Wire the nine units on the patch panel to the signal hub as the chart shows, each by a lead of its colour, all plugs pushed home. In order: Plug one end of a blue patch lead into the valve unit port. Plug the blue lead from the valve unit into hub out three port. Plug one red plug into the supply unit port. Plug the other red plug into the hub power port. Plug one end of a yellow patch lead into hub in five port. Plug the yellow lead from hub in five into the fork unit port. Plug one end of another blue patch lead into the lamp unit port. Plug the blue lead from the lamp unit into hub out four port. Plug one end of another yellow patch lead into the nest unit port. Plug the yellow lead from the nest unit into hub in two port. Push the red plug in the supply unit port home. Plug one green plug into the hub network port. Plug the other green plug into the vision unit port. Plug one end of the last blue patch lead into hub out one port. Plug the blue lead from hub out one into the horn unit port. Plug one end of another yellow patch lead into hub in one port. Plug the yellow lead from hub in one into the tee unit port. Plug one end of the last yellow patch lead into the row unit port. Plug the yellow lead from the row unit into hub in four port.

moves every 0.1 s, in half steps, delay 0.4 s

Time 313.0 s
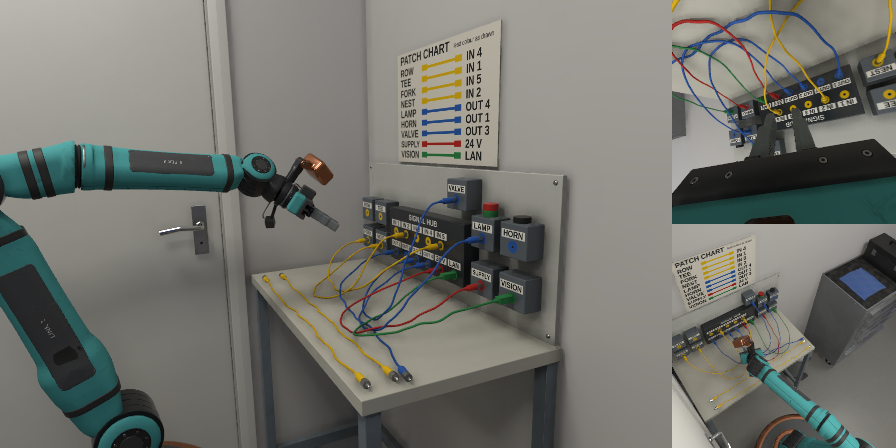C510 R498552527581558501500500600022

R538526336498554500500
R538528338498554500500
R538530344496556500500
R537534356496556500500
R537540368498556500500
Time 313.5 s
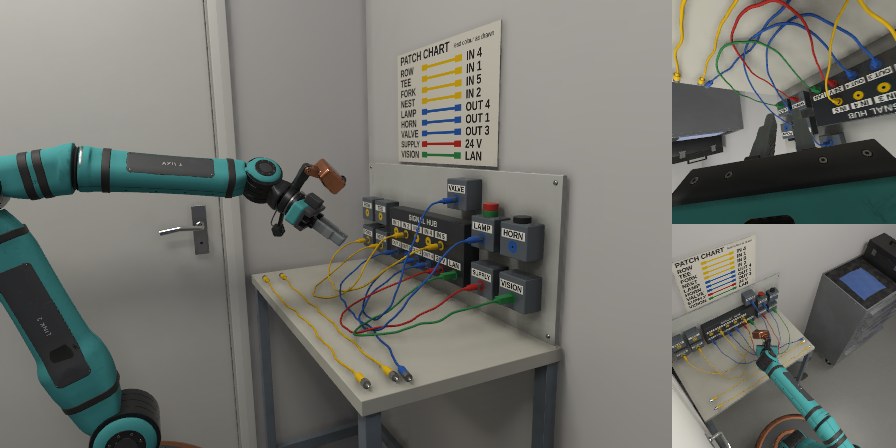C510 R503555497576559473533500594022

R540552372498550500500
R544566374498546500485
R548584376498540500500
R550594386498538500500
R547598406498534500500
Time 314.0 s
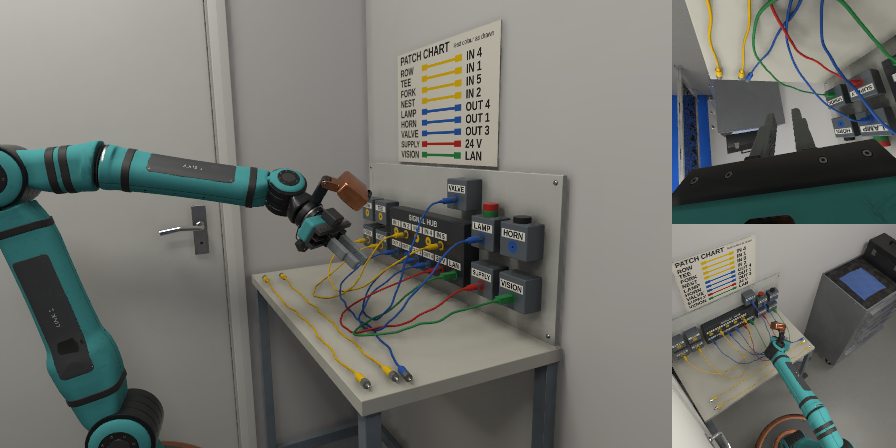C510 R511562470562559448563500577022

R540590426498530500500
R529570449498524500500
R520550467498516500500
R511530481498510500500
R507518488
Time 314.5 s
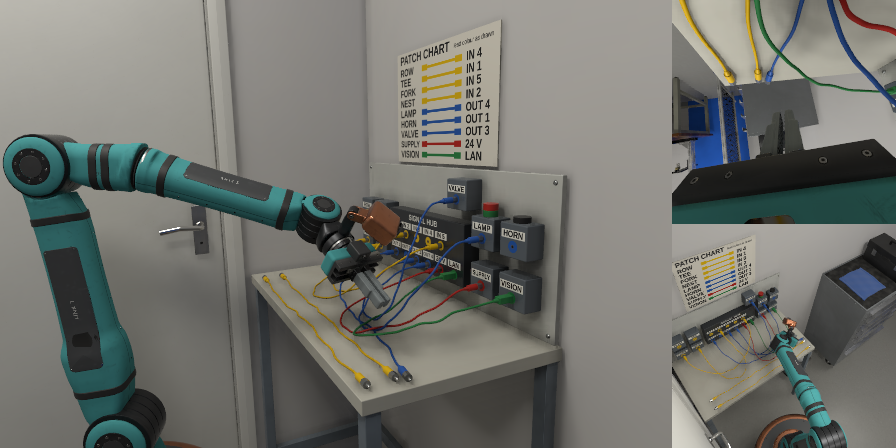C510 R520577450548558434581501559005

R502508494500504500500
hold
hold
R498498500
hold
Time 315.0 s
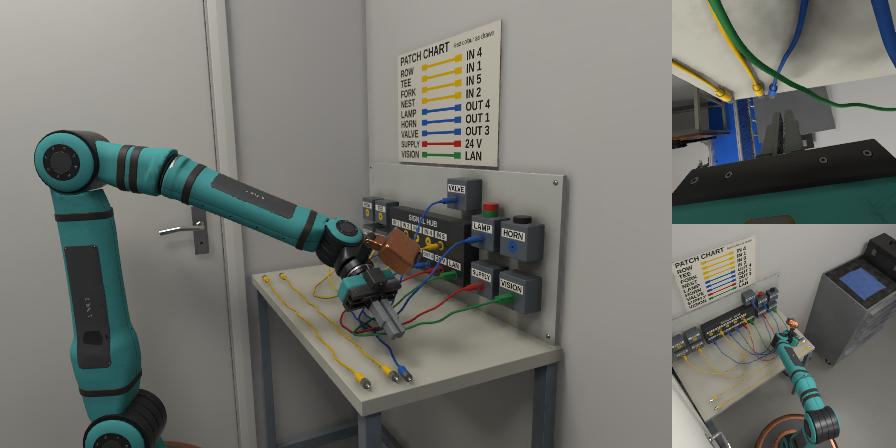C510 R523586444541558430586501551005

hold
R498498500500500500524
hold
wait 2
R500502498
R502520494500502498500
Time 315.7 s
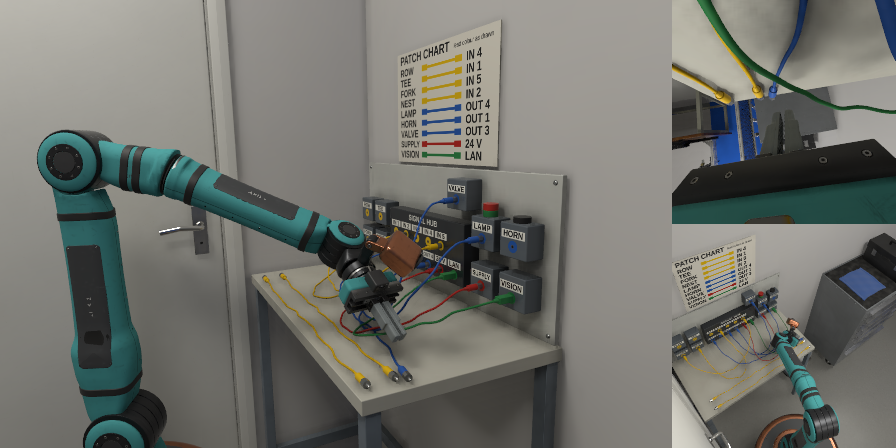C510 R523587444541558429586501551019

R505538488500504498500
R507548486500506498500
R507548488
R502542492
R500534494
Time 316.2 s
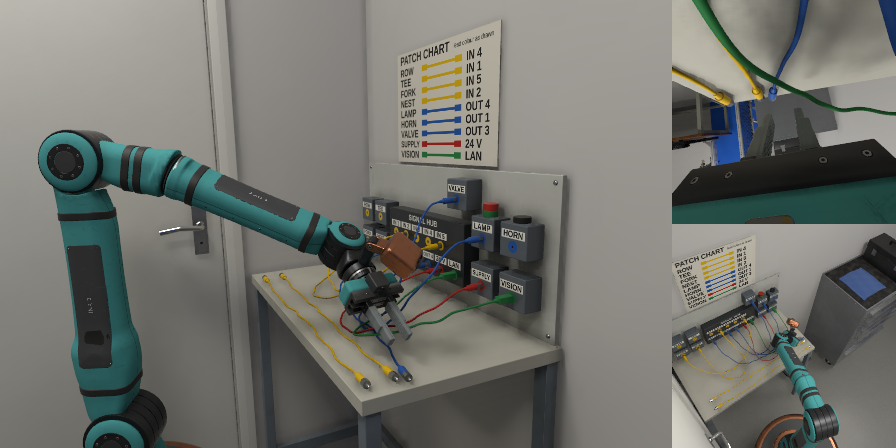C510 R524589443540558429587501550029

R494524494
R490516492
R487506487
R485502485
R487498481
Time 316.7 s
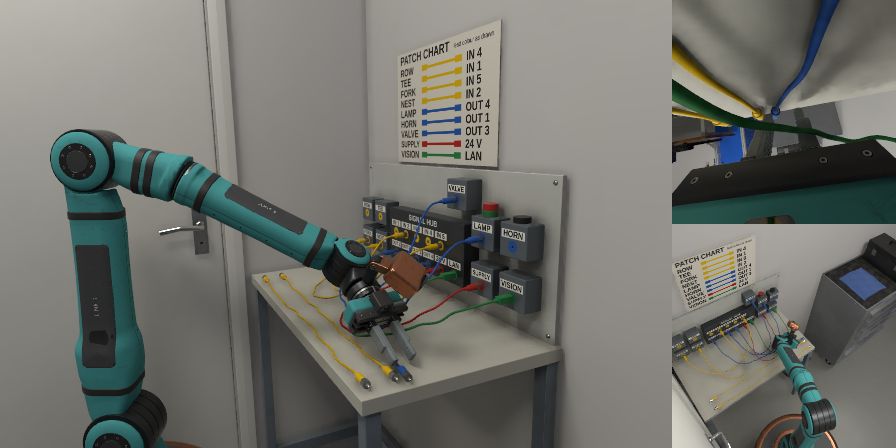C510 R525597441539558428588500548029

R493498480
R503498478
R511498479
R515498483
R513498487500502500500
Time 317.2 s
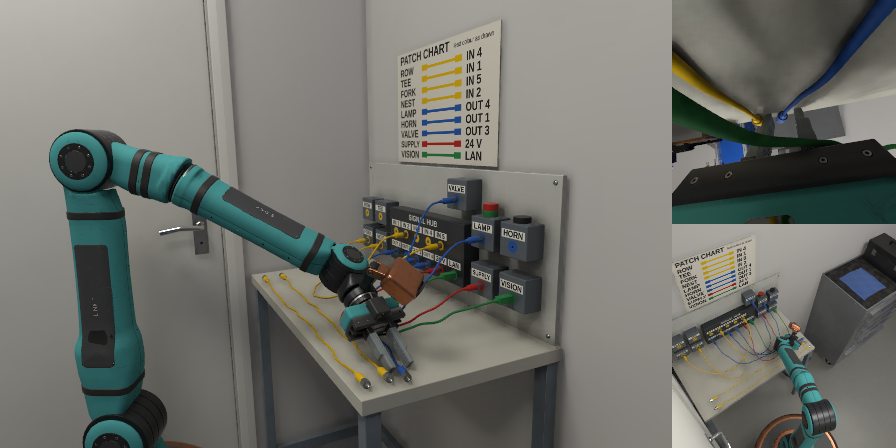C510 R523598438539558428588500548029

hold
hold
hold
R498496500500500498471
hold
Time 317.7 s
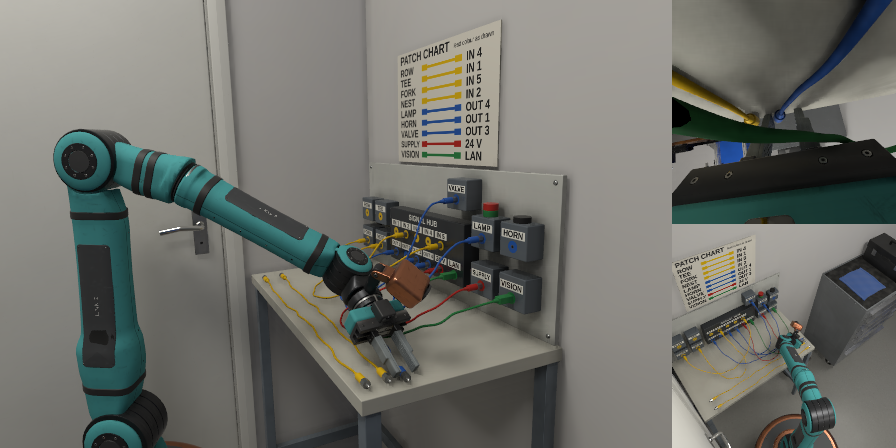C510 R526598435539558428588500548029

hold
R498498500500500500500
hold
hold
hold
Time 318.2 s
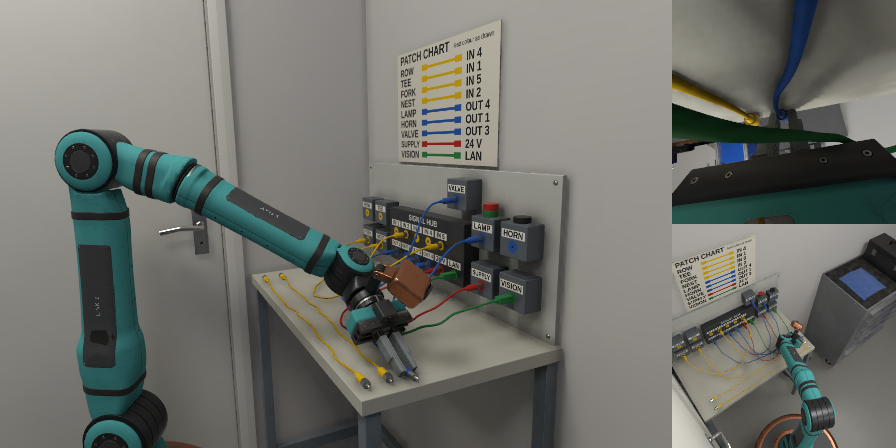C510 R526598435539558428588500547013

hold
hold
R496496502
hold
hold
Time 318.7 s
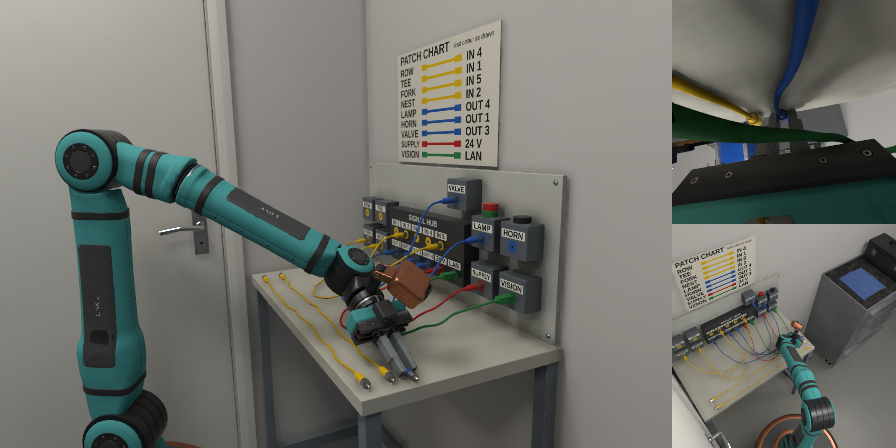C510 R526598435539558428588500547013

hold
hold
hold
hold
hold
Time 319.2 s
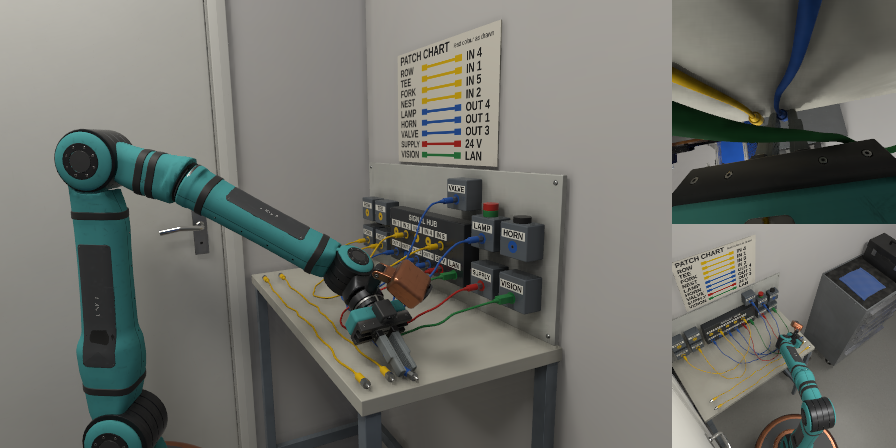C510 R525598435539558428588500547013

hold
hold
hold
hold
hold
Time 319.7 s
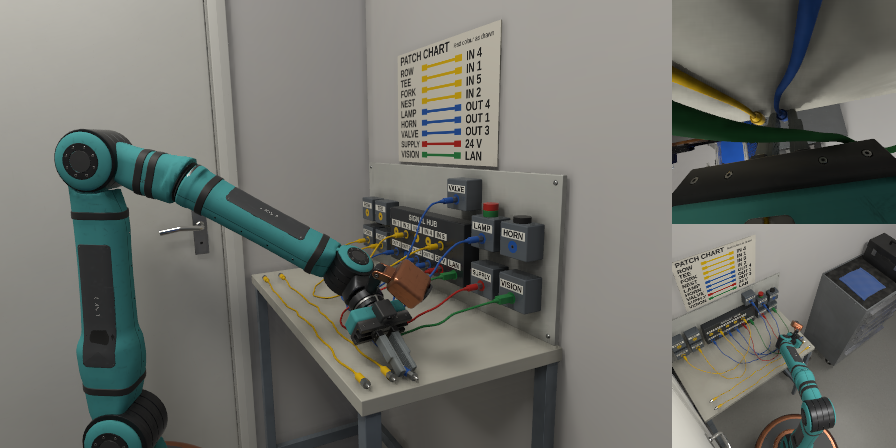C510 R525598435539558428588500547013

hold
hold
hold
hold
hold
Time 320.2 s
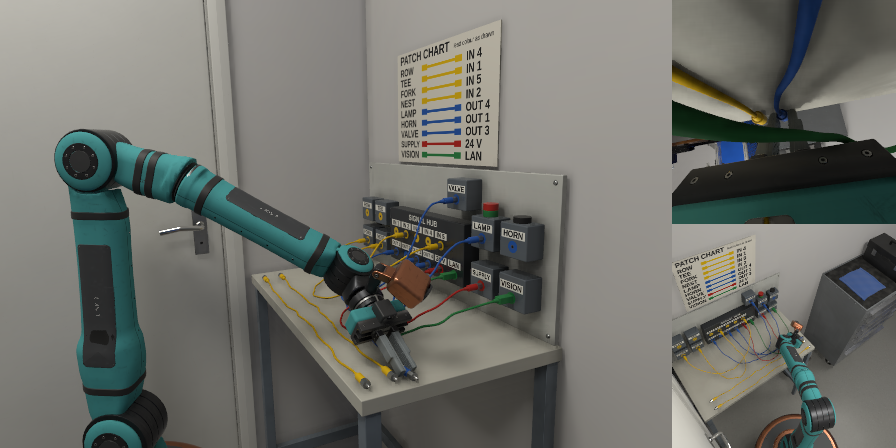C510 R525598435539558428588500547013

hold
hold
hold
hold
hold
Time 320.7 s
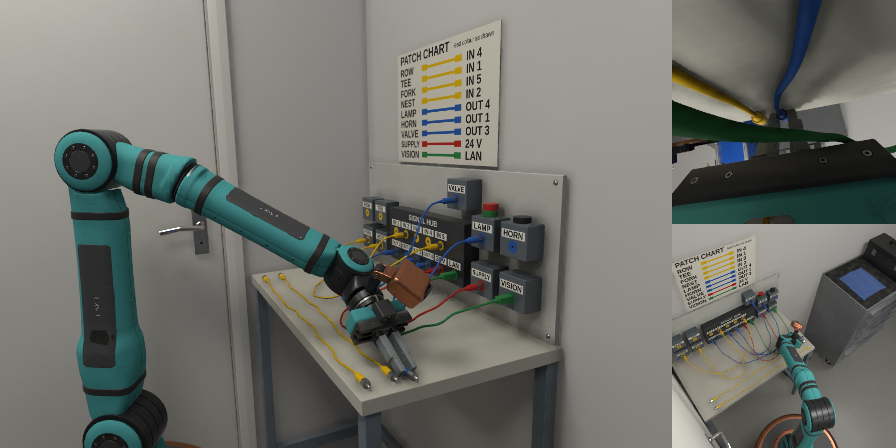C510 R525598435539558428588500547013

hold
hold
hold
hold
hold
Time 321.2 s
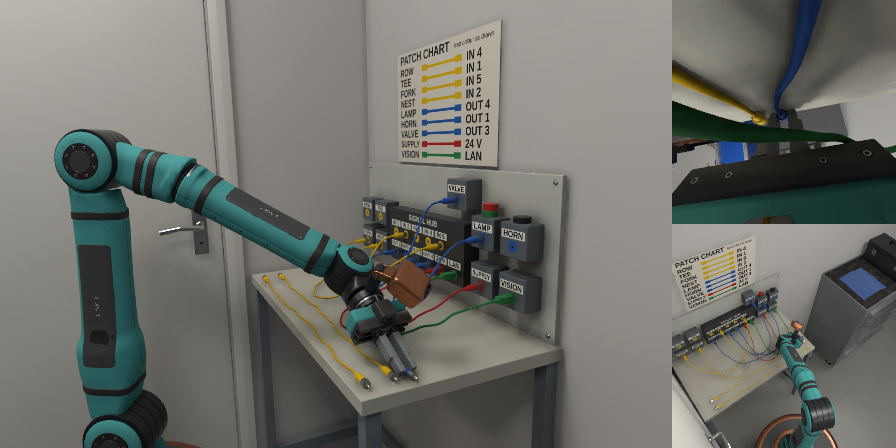C510 R525598435539558428588500547013

hold
hold
hold
hold
hold
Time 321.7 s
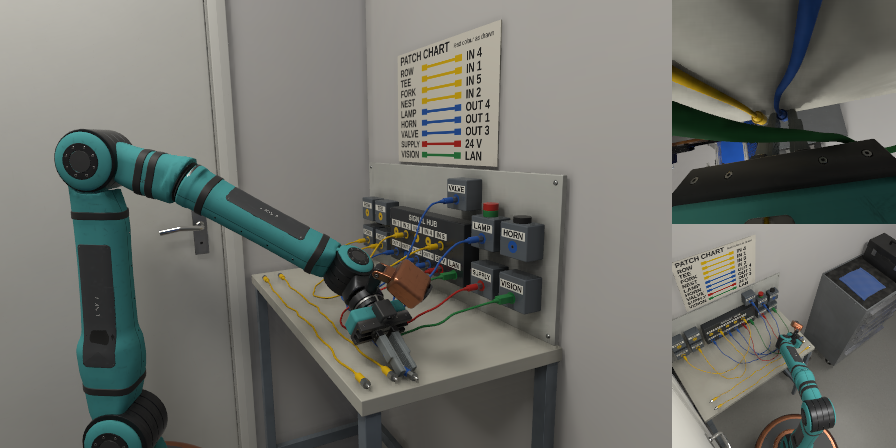C510 R525598435539558428588500547013

hold
hold
hold
hold
R496470506500498500500
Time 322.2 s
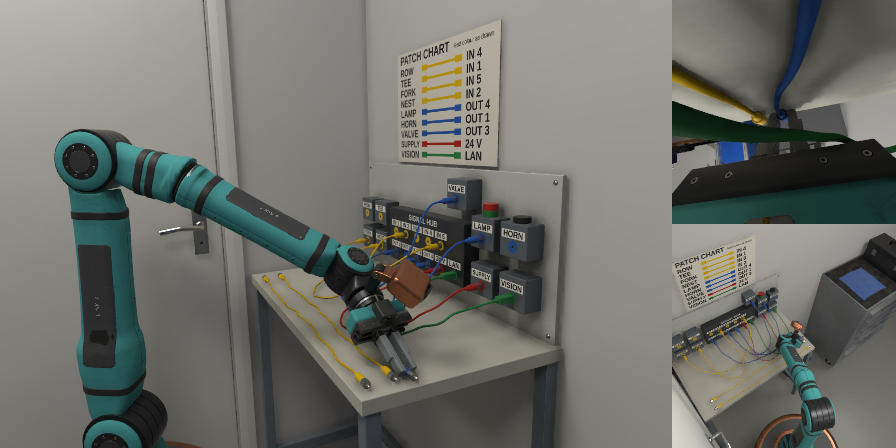C510 R525598435539558428588500547013

R491442512500496500500
R479402517500494500500
R463378522500490498500
R435376523500482498500
R409388526500474498500
R385404526500468498500
R374416530500464500500
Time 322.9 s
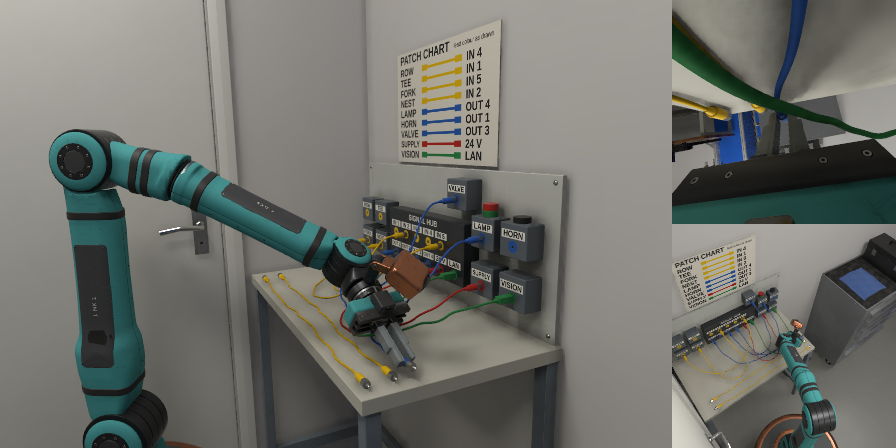C510 R524590436540558429587500549013

R376426534500460500500
R384432540500454500500
R396438543500448500500
R412440544500446500500
R442440541500444500500
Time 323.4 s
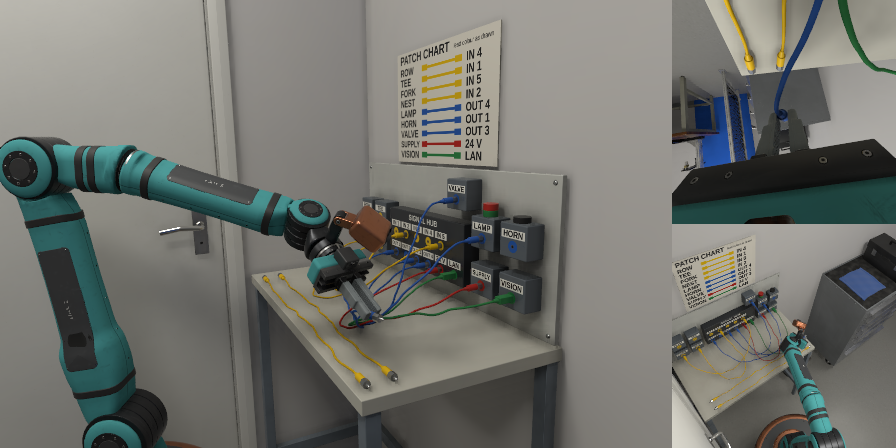C510 R507571441552558437577500563013

R476438535500444498500
R517440525500444498500
R551440517500444498500
R586440508500444498500
R610440501500444498500
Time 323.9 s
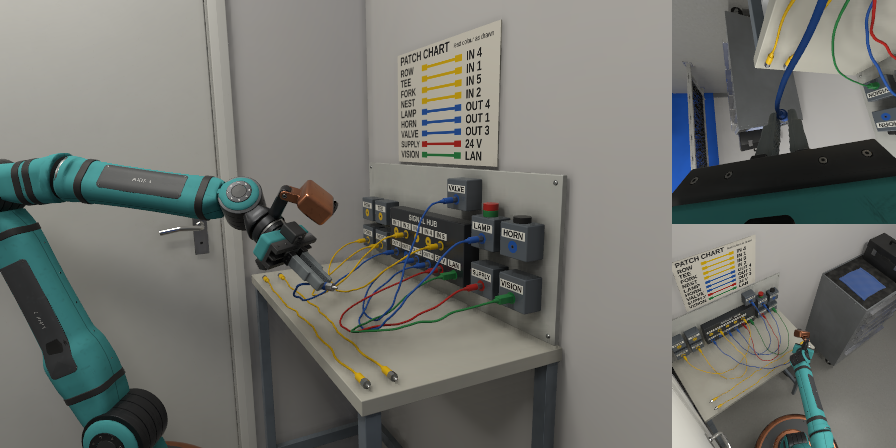C510 R489560448569558457553500585013

R626442498500444498500
R632444499500444498500
R632450503500444498500
R630458506500444498500
R630468512500448498500
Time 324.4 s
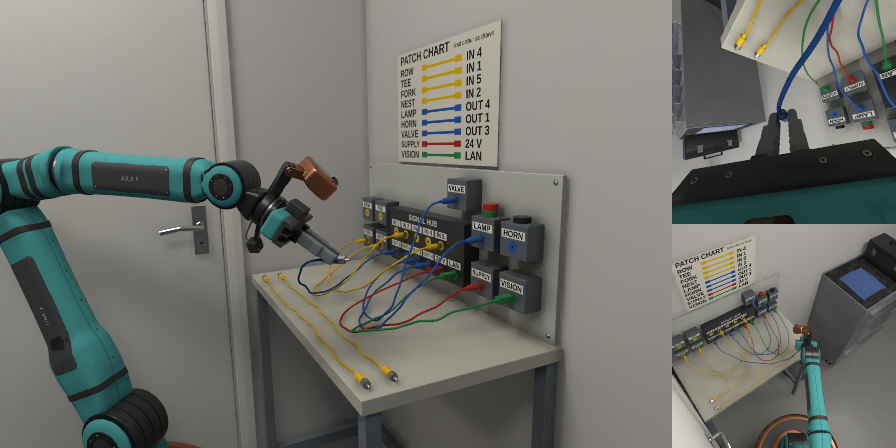C510 R501549451580558484520500598013

R631476516500454498500
R639486523500464498500
R645496531500472500500
R648508537500478500500
R646518543500482500500
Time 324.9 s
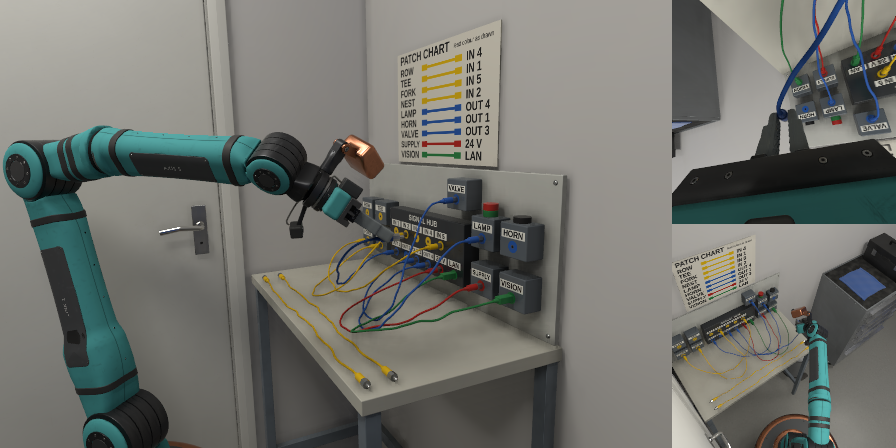C510 R526541452580558512485500599013

R630524542500484500500
R612524542500486500500
R583518532
R557514525500494500500
R533506516500496500500
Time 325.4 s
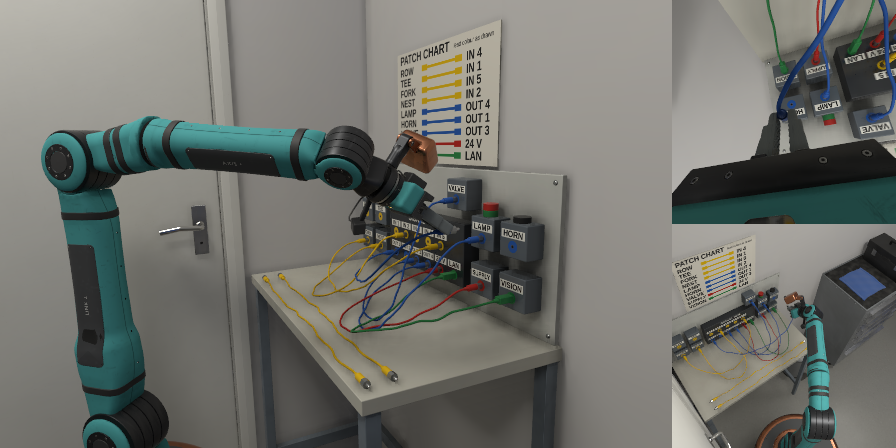C510 R553542458577559525469500595013

R520504509
hold
hold
R500498502
hold
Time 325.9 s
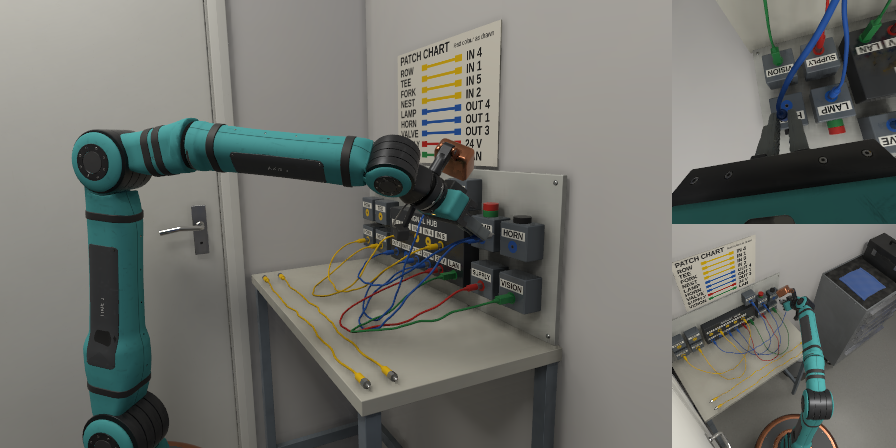C510 R567546464575559529463500593013

hold
R510512506
R523528511500500502500
R535538516
R537538518
R533526516
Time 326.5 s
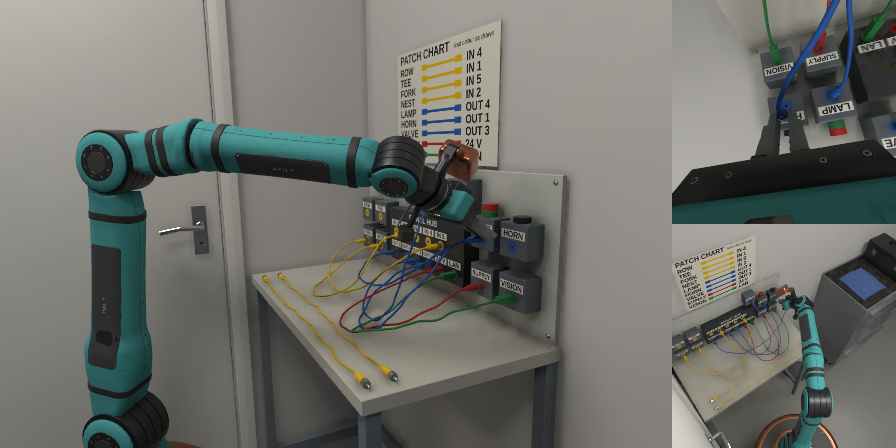C510 R568546464575559530463500593013

R529514515
R525506513
R521500511
R520498509
R518496509
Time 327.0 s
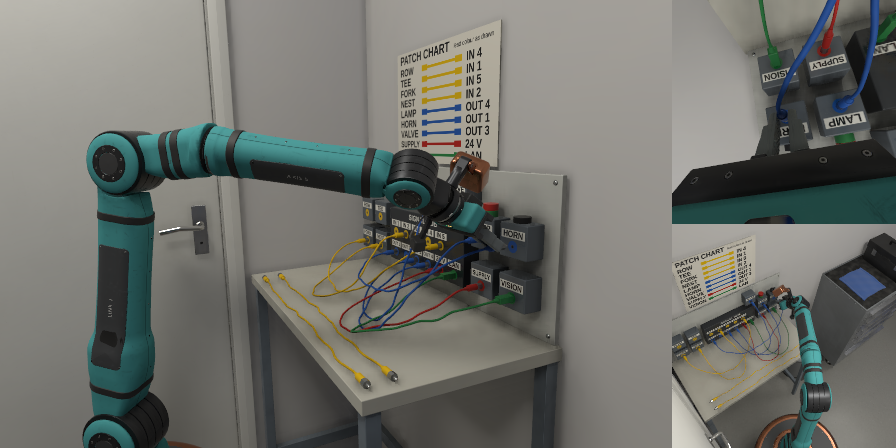C510 R575553467574560530463500593013

R520498509
R520498509
R518498509
hold
hold
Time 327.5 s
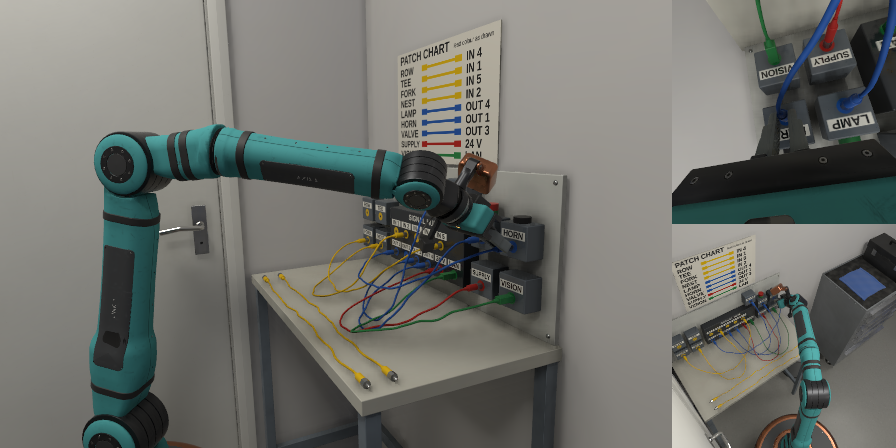C510 R578553469574560530463500593013

hold
R506498504
R502498502
R498498500
R494498500
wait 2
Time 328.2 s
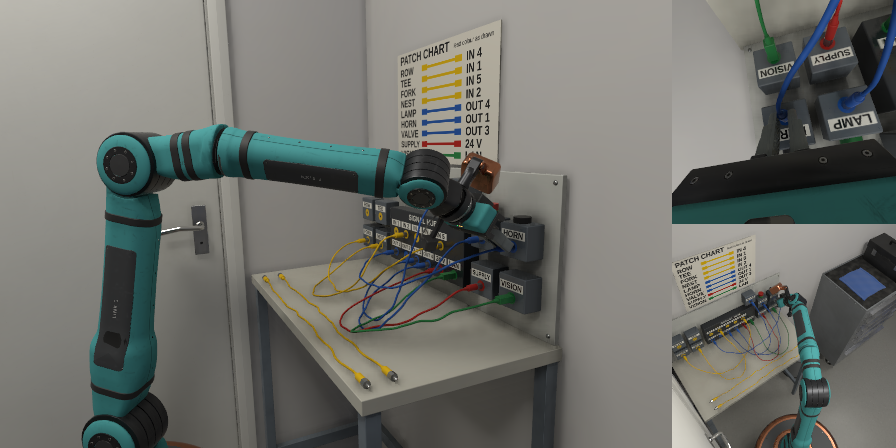C510 R579553469574561530463500593013

hold
R494498502500498500514
R494498500500498502509
hold
R496496500500500500500
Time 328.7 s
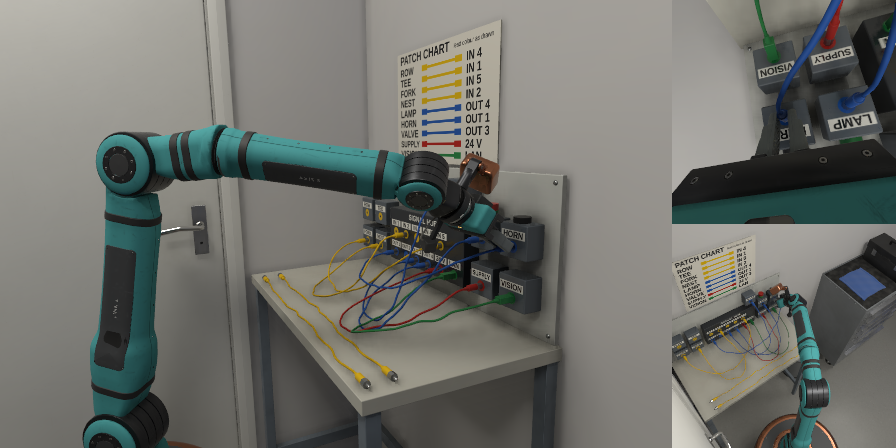C510 R579553469575560530463500593013

R496492500
R482474497
R464450490500500498500
R435428485502498496500
R407416481502496496500
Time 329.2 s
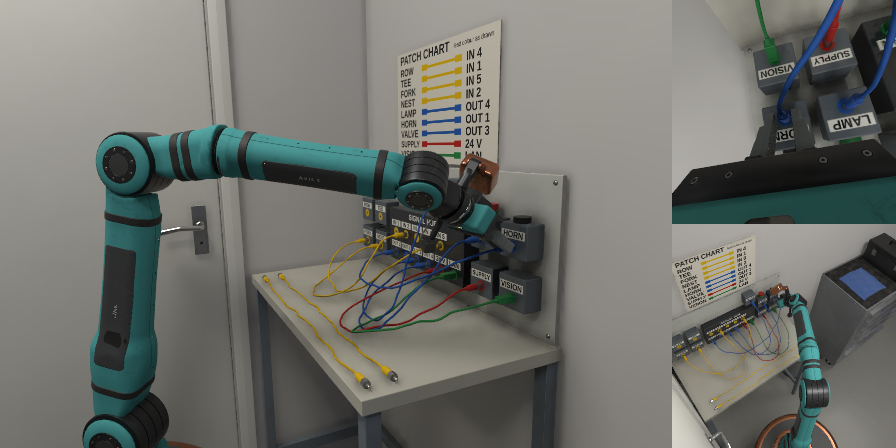C510 R579553469574560530463500593022

R381422486502492496500
R362436491500488498500
R350450497500486498500
R344462502500484500500
R343470512500484500500
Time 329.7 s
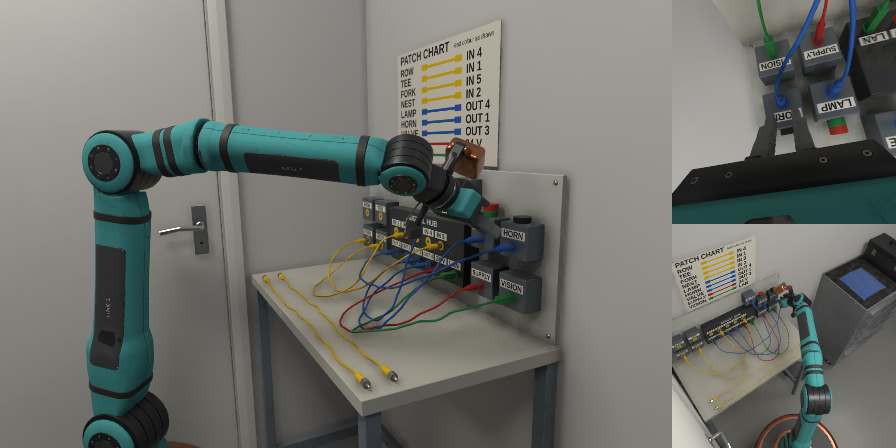C510 R567542466575558532461499592022

R345478526500482502500
R350488547500482502500
R355498567500478502500
R368508586500470500500
R383516600500460500500
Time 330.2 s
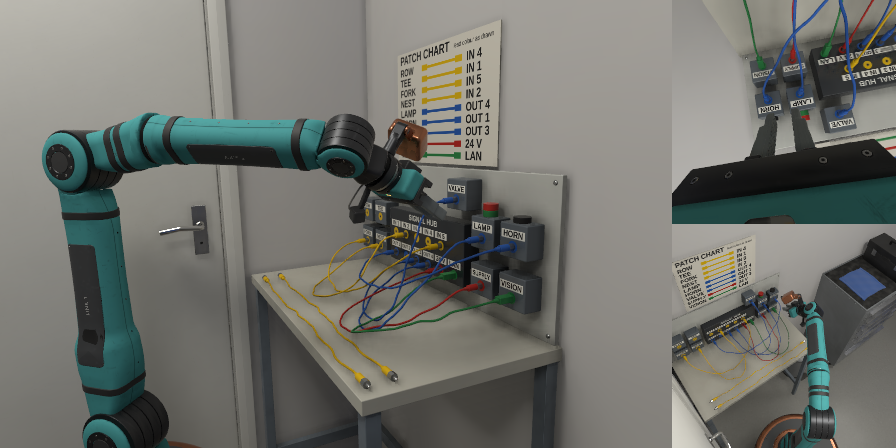C510 R540535466572557539453500588022

R396526613500454500500
R406532624500452502500
R411538632500454502500
R415538638502456502500
R417540640502456502500
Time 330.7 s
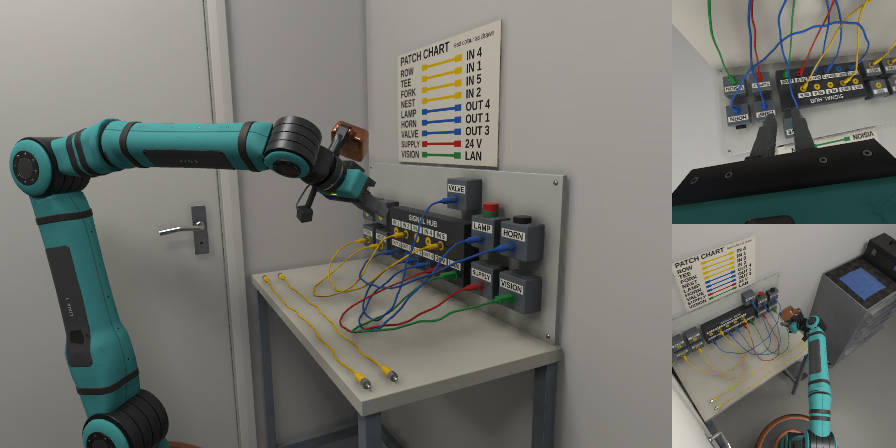C510 R516536481564557552437500578022

R419542640502458502500
R419542640502458500500
R419542640502458500500
R419542640500458500500
R419542640500458500500
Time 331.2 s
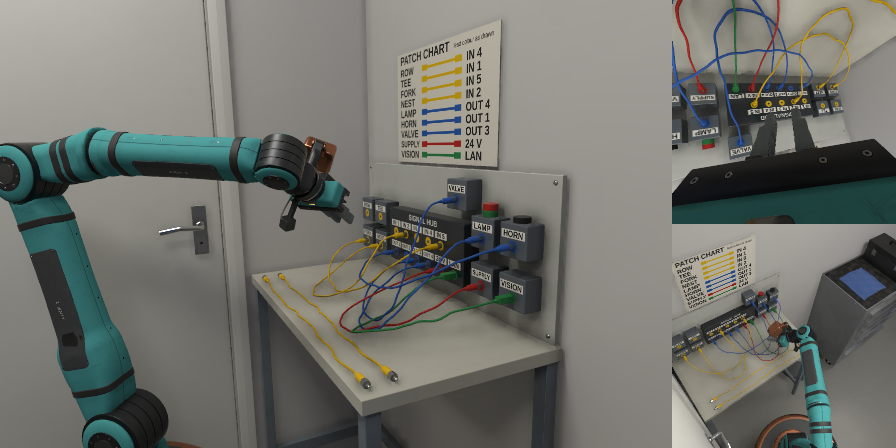C510 R500543506546558567418500557022

R419542640500458500500
R419542638502456502500
R421544636502454502500
R423546632502450502500
R428548625502450500500
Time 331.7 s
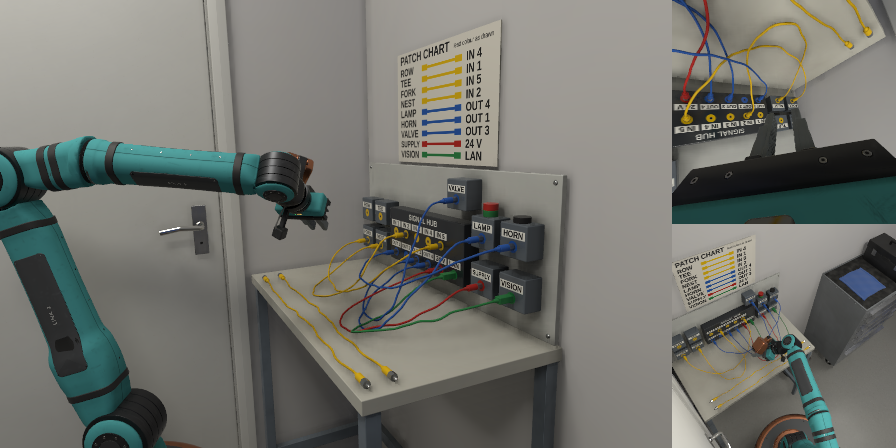C510 R485551531528558577406500534022

R432552619502450500500
R436560617502454500500
R438570617502458500500
R440584617500460502500
R442592611500460500500
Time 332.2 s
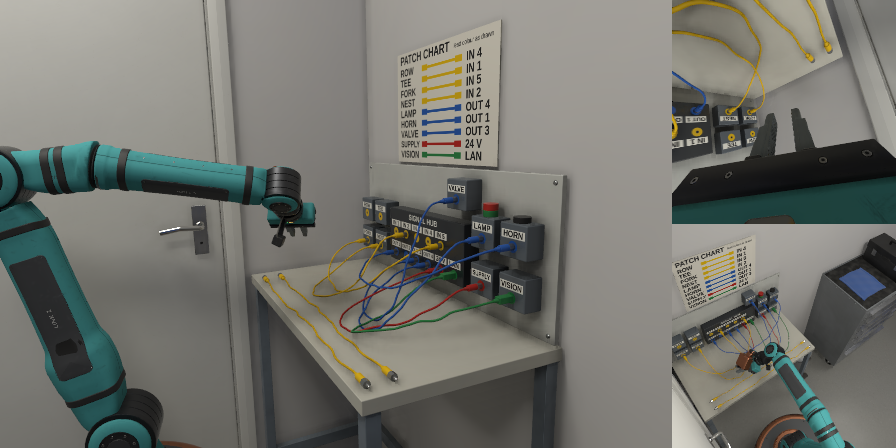C510 R471560555504558582400500505022

R453594596500462502500
R462586578502464500500
R473568557502472500500
R482548539502478500500
R487530523
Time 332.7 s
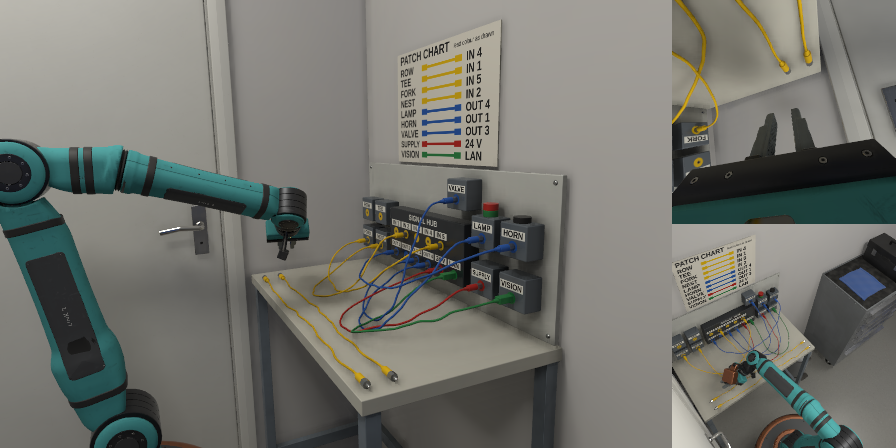C510 R460575576482558580402500479022

R491518514500492500500
hold
R498504504
hold
hold
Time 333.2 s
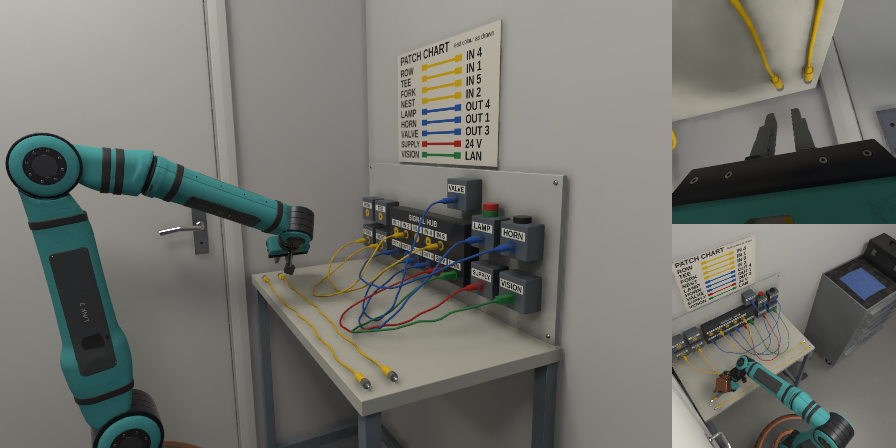C510 R456585584471557577406500465022

hold
R498498498
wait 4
R500498498
hold
hold
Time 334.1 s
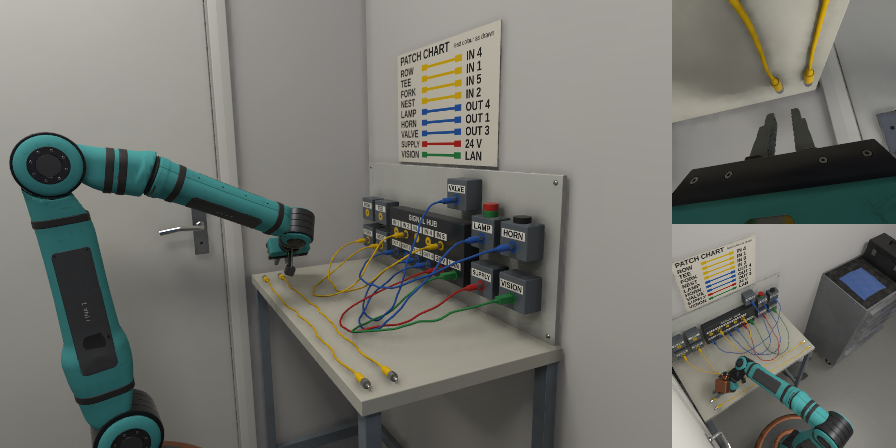C510 R456586585471557577406500465022

R498518508500496500500
R495538516498494500500
R493552522498492500500
R493552522498492500500
R493544516
R496538508
R498528504
R498520500
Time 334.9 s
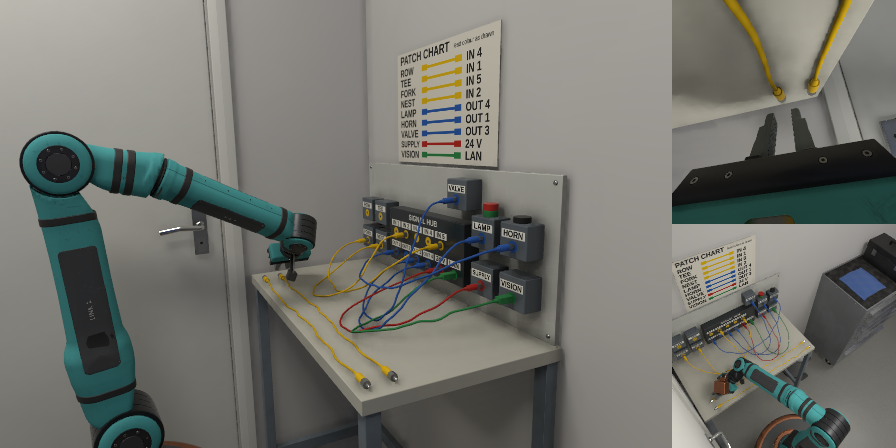C510 R456592587468558575408499462022

R500512500
hold
hold
hold
R498498498500500500478
